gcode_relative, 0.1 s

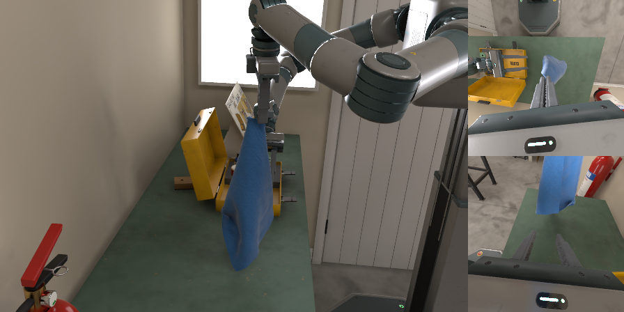R 539 120 156, 0 77 -64, 100 0 0, 54. L 539 290 417, 0 -17 -99, -18 97 -17, 2. Base. Camera 505 1322 738, 9 -92 -38, -99 -11 3

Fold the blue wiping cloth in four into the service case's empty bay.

T2 G91 G1 X-0.3 Y0.1 Z-1.4 A0.0 B0.0 C0.0 S3.5
